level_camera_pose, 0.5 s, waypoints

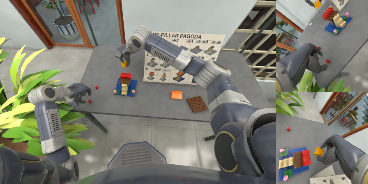R -75 490 487, 1 100 1, -70 0 71, 15, tips 16 25 124, 16 66 125, 7 45 63, -10 43 56, -22 42 50. L -292 587 308, 0 100 0, -42 0 -91, 21, tips 15 -22 124, 15 -71 125, 6 -43 74, -10 -40 66, -21 -39 60. Base. Camera 643, 0 86 51, 100 0 0
R481622372501600501430500571015t500500500i500500500m500500500r500500500l500500500 L427647327500600500458500409021t500500500i500500500m500500500r500500500l500500500 B500500500

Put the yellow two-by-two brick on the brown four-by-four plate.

R481628357501600500403501525001t502523493i503477492 L427647327500600500458500409020t500500499r500499499l500500501
